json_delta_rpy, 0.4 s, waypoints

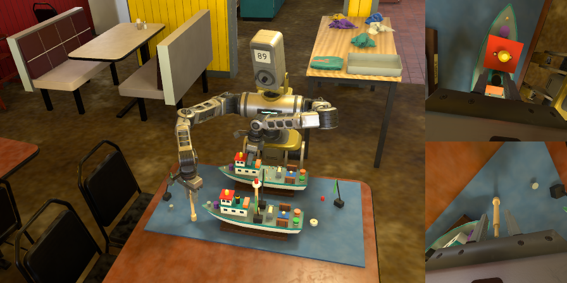R 585 -254 133, 0 0 -100, -48 -88 0, 35. L 302 -57 156, 0 -17 -98, -100 0 0, 31. Base. Camera 1723 229 1212, -80 -26 -55, -27 96 -6

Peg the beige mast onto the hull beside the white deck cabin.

{"right": {"position": {"x": 0.0, "y": -0.2, "z": 1.5}, "rotation": {"roll": 0.0, "pitch": 0.0, "yaw": 0.5}, "grip": 0.00}, "left": {"position": {"x": 0.0, "y": 0.0, "z": 1.5}, "grip": 0.46}, "base": {"forward": -0.1, "left": 0.0, "turn_left": 0.0}}
